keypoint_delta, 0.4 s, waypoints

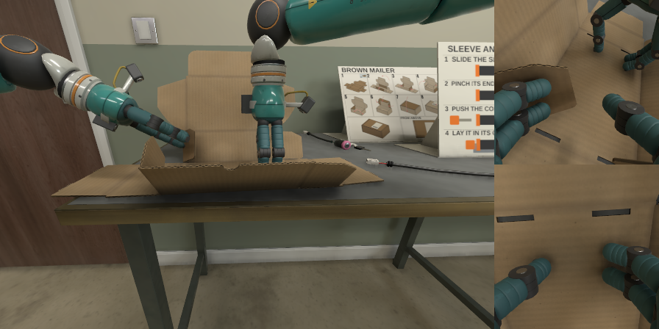R 35 123 331, 0 100 0, 9 0 -100, 44, tips 0 -31 146, 12 30 147, -12 30 147. L -135 70 351, 83 52 21, 38 -24 -89, 44, tips 0 31 145, 12 -29 146, -12 -30 147. Base. Head -4 20. Camera 942, 0 34 94, 100 0 0

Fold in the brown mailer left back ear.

R500515500499500509501500493t500494501i500500501m500502501 L565517504478517570449511543t500501500i500502500m500500500 B500500500
